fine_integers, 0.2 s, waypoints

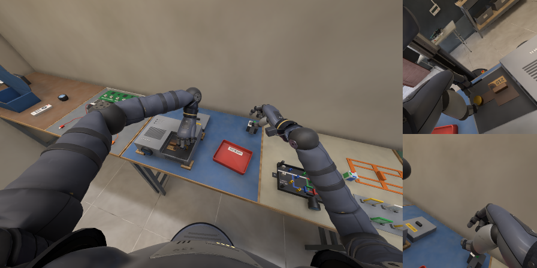R 574 -185 222, 49 41 -77, 84 2 55, 16, tips 15 25 125, 15 68 126, 6 44 75, -10 40 66, -22 39 59. L 499 111 110, 0 0 -100, 98 -21 0, 24, tips 15 -28 125, 24 -66 125, 7 -66 126, -10 -41 66, -21 -39 60. Base. Head 4 50. Camera 127 5 631, 64 5 -77, 7 -100 0
57432,-18550,22225,18589,21676,10225,1597,1525,2470,12465,1535,6768,12564,601,4366,7458,-976,4017,6623,-2161,3916,5927,49861,11146,10966,-24477,-19684,73,2356,1465,-2750,12475,2413,-6577,12533,658,-6634,12577,-963,-4056,6568,-2147,-3925,5957,0,0,0,728,8765

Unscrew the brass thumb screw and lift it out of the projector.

57426,-18545,22229,18588,21676,10224,1602,1529,2451,12457,1552,6804,12560,595,4360,7460,-977,4020,6637,-2143,3917,5930,49810,11153,10864,-24477,-19690,74,2542,1465,-2501,12477,2412,-6830,12532,660,-6886,12577,-963,-4055,6576,-2135,-3928,5892,8,0,-1,734,8764
